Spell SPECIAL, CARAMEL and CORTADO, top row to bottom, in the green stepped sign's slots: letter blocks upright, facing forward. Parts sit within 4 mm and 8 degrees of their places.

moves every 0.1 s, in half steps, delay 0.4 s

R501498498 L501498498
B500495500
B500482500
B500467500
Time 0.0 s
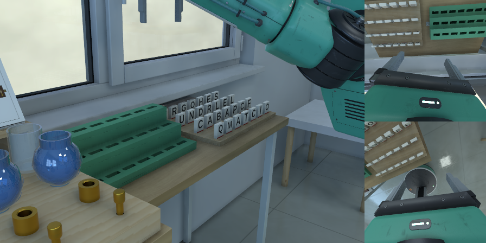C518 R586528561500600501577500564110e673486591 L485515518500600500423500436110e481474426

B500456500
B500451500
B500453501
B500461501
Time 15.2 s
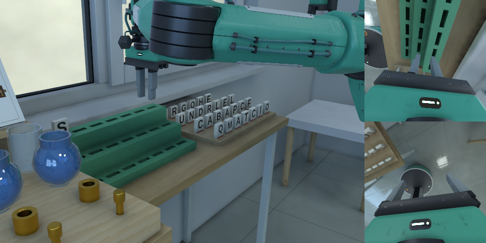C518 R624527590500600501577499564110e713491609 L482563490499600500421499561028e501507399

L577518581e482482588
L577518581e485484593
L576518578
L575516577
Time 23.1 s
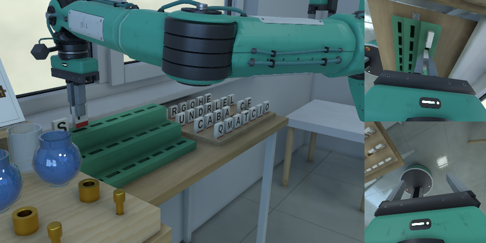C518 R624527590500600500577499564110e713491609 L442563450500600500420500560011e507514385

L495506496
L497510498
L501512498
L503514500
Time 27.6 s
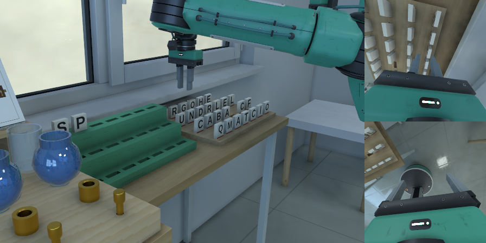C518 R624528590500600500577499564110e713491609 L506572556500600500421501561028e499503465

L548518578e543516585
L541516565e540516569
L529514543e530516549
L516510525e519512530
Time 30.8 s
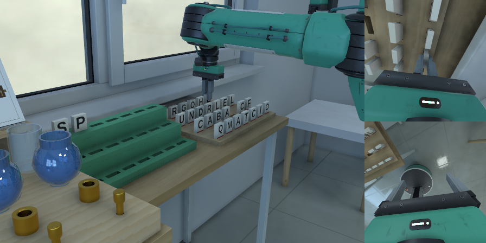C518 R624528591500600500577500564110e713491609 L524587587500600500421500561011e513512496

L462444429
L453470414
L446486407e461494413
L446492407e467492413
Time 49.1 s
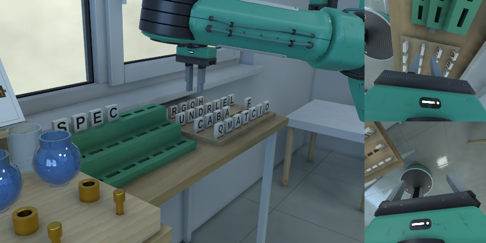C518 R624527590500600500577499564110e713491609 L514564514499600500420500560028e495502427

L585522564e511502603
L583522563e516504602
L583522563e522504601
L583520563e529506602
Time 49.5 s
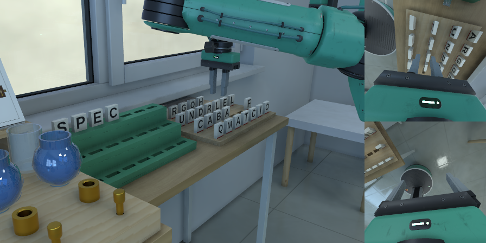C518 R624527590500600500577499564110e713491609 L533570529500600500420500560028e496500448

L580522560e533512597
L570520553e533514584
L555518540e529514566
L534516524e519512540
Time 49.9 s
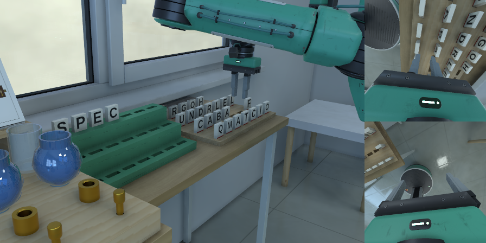C518 R624528590500600500577500564110e713491609 L552575543500600500420500560028e501501471

L515510510
hold
L501498498
hold
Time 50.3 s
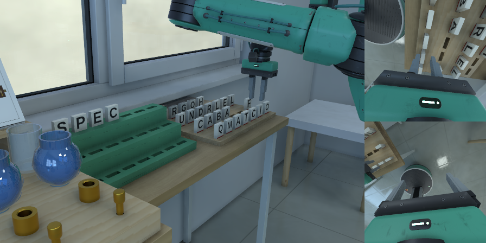C518 R624528591500600500577500564110e713491609 L566580553500600500420500560028e508503486

hold
hold
L498500496
L497500495
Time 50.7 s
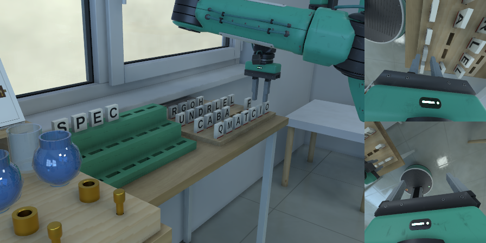C518 R624527590500600500577500564110e713491609 L568580554500600500420500560028e508504487

L495500496
hold
hold
hold
L502522497
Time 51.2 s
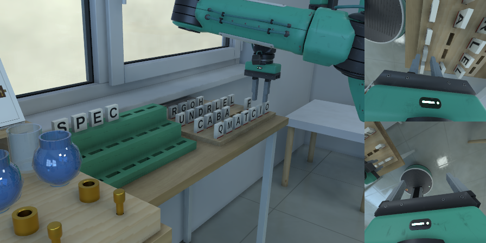C518 R624528590500600500577500564110e713491609 L567581554500600500420500560028e508504486

L502544497500502500493
L501540498
L501522498
L501510496
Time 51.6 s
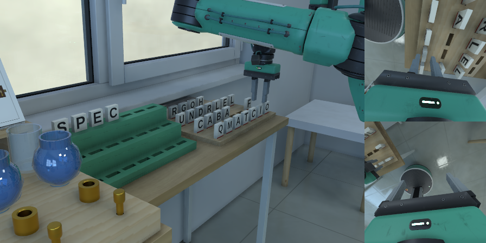C518 R624527590500600500577500564110e713491609 L567583554500600500420500560028e508505486

hold
hold
L500498500500500500479
hold
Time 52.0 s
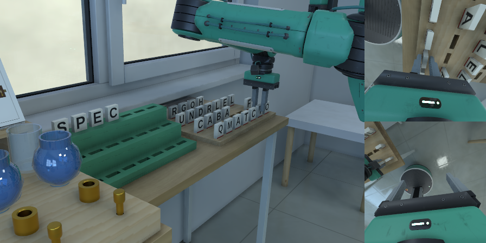C518 R624528590500600500577500564110e713491609 L567589554500600500421500561021e508509487

hold
L500498497
L500496497
L500484497
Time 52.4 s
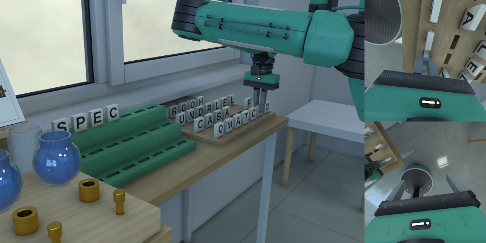C518 R624528590500600500577500564110e713491609 L567589554500600500421500561011e508509487

L500466497
L498438496e501466493
L495416493e498450483
L478412480
L457422464
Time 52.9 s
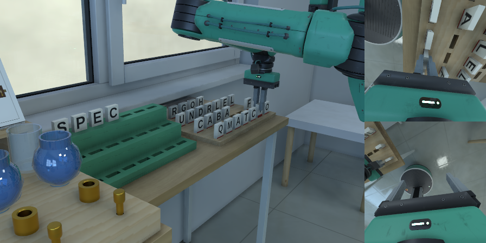C518 R624528591500600500577500564110e713491609 L567586554500600500421500561011e508507487

L436446449
L420474440e468496411
L414488435e468502401
L414494435e474508403
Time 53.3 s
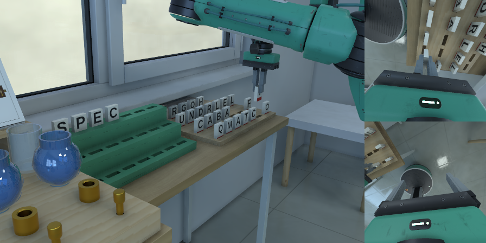C518 R624528591500600500577500564110e713491609 L562568550500600500421500561011e505497478

L415494433e480510403
L415494433e486510405
L414494435
L414496435
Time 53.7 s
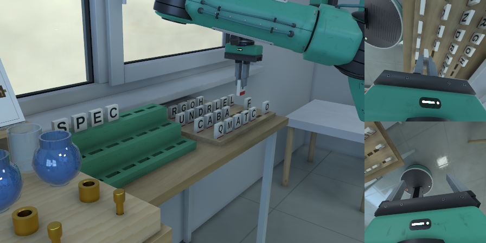C518 R624528590500600500577500564110e713491609 L543564537500600500421500561011e498497457

L414496435
L415494436e504516417
L415494436e508514425
L415494436e511512427
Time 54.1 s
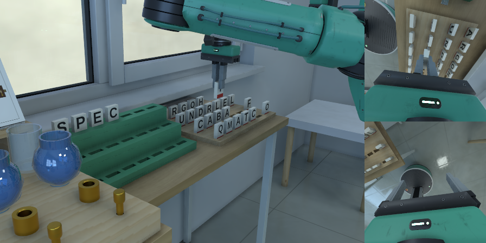C518 R624527590500600500577500564110e713491609 L524563523500600500421500561011e495501435

L417494434e514510434
L415494436
L414494435
L415494433
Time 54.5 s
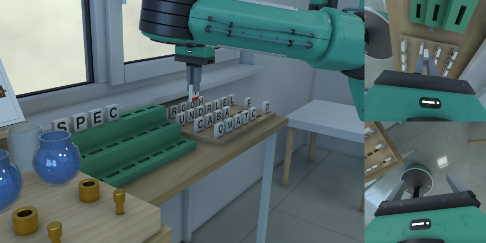C518 R624528590500600500577500564110e713491609 L504563509500600500421500561011e496504416

L415494436
L417494437
L425496441
L437498451e507500485
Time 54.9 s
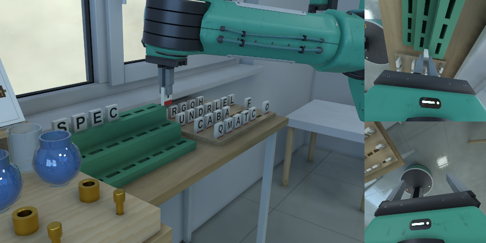C518 R624527590500600500577500564110e713491609 L485562495500600500421500561011e499508403

L456502465
L476504481
L491502493
hold
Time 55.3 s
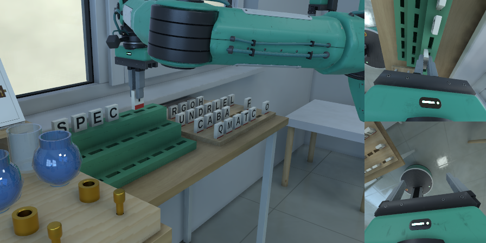C518 R624527590500600500577499564110e713491609 L467562482501600500421500561011e502510396

hold
hold
hold
hold
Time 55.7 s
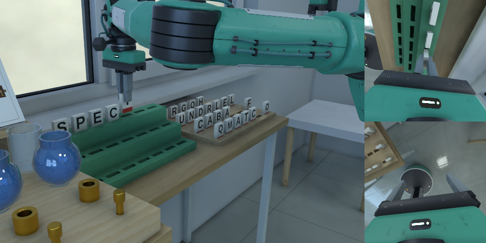C518 R624527590500600500577499564110e713491609 L464562480500600500421500561011e502510396

L504496501
L506496502
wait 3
L498504499
L497510498500498500500
L500514497
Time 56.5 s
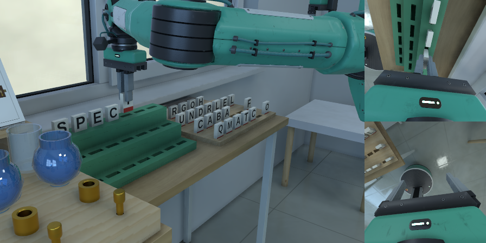C518 R624527590500600500577499564110e713491609 L464562480500600500421500561011e502510396

L501514498
L503516500
L503516500
L503512500
L503508500
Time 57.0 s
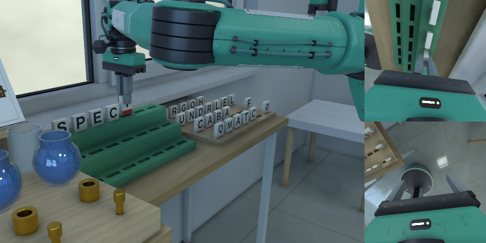C518 R624527590500600500577499564110e713491609 L464565480500600500420500560011e502511396

hold
hold
hold
L501500498500500500510
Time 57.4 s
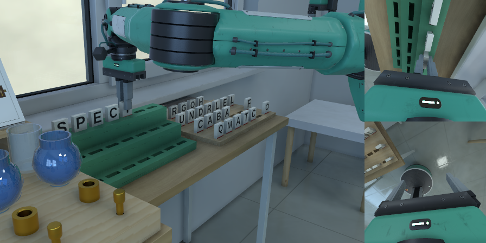C518 R624527590500600500577499564110e713491609 L464568480500600500420500560011e502511396

hold
hold
hold
L503488500
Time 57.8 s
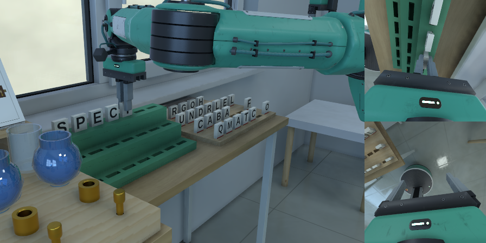C518 R624527590500600500577499564110e713491609 L464569480500600500420500560021e502511396

L503474500
L503452502
L503426505
L509424517
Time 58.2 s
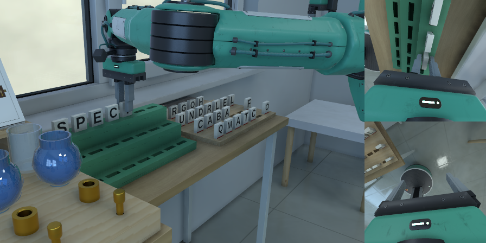C518 R624527590500600500577499564110e713491609 L464568480500600500420500560021e502511396

L516444535e488472534
L521478557500502500507
L528514578
L530538588
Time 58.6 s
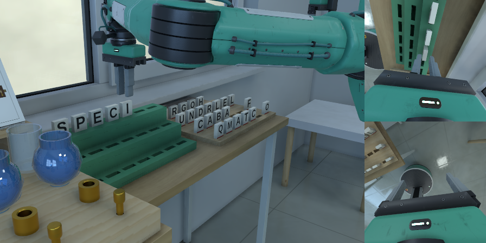C518 R624527590500600501577499564110e713491609 L464555482500600500420500560021e501509397

L532548589
L534550590
L534550590e483500583
L532552589e486502586
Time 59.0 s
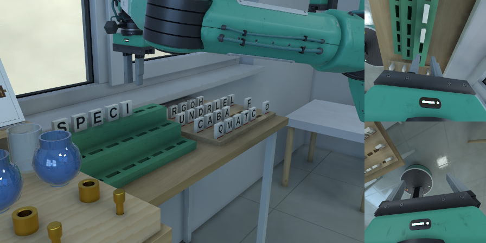C518 R624527590500600500577499564110e713491609 L470557498500600500420500561028e498505409

L532550589e489510588
L530550585e493512586
L527544575e497512574
L521536554
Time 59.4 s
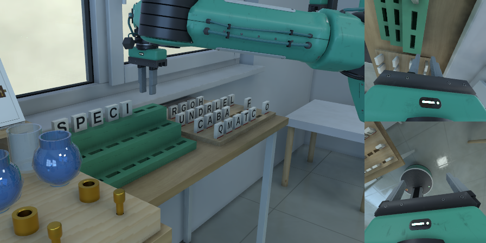C518 R624527590500600501577499564110e713491609 L477568518500600500420500561028e494506427

L514526534
L506514515
L502504504
hold
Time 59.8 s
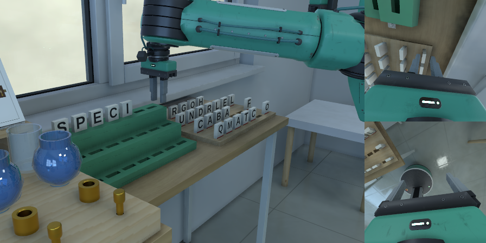C518 R624528590500600500577500564110e713491609 L483579534500600500420500561028e494508443

hold
hold
hold
hold
L500498497
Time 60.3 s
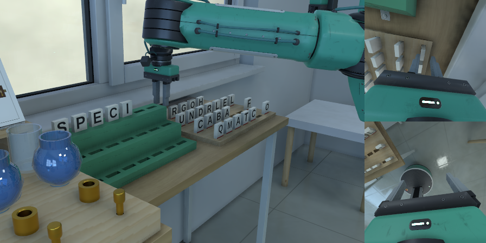C518 R624527590500600500577500564110e713491609 L484581536500600500420500561028e494509445

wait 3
L507522495
L511544493500500500493
L508540496
L504522498
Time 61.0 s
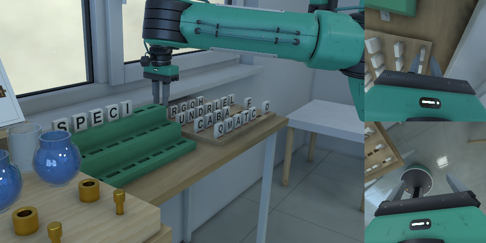C518 R624527590500600500577500564110e713491609 L483581536500600500420500561028e494509445

L503510500
hold
L501498498
L501498498500500500479
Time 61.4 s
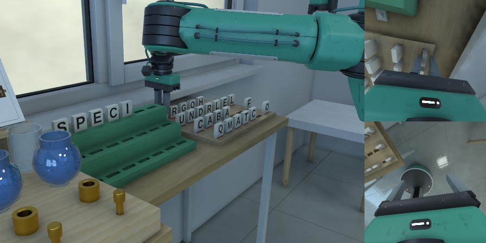C518 R624528590500600500577500564110e713491609 L485589535500600500420500561021e494513445

hold
hold
hold
L500494500
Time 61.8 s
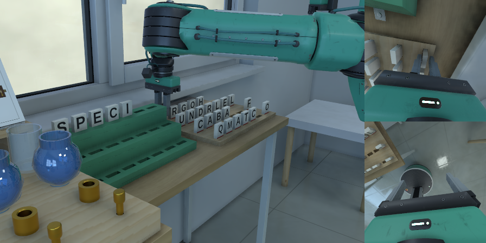C518 R624527590500600500577500564110e713491609 L485590535500600500420500561011e494513445

L500484500
L500468500e501484498
L500444497e502472494
L499424492e503466487
L495414473
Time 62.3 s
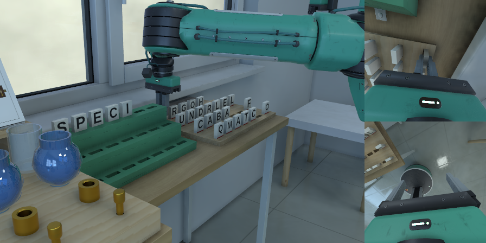C518 R624528590500600500577500564110e713491609 L485588535501600500420501561011e494513445

L489416453
L483436431
L479456417
L478470409
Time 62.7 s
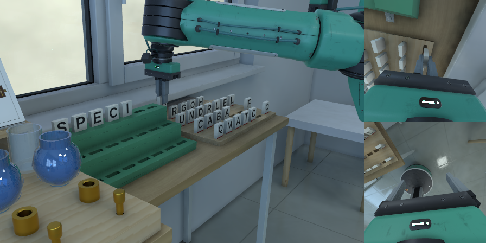C518 R624527590500600500577500564110e713491609 L484574533500600500421500561011e494506441

L476474405e512500420
L475478406e515502423
L478482409e517510427
L480492418e517514437
